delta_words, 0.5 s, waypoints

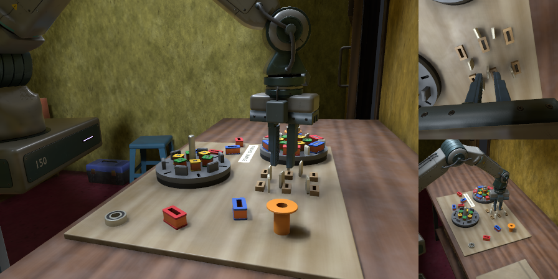R 128 179 526, -1 100 0, 85 0 -53, 19. Camera 1042, -1 25 97, 100 5 0

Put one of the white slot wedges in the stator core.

R left 1 down 24 near 1
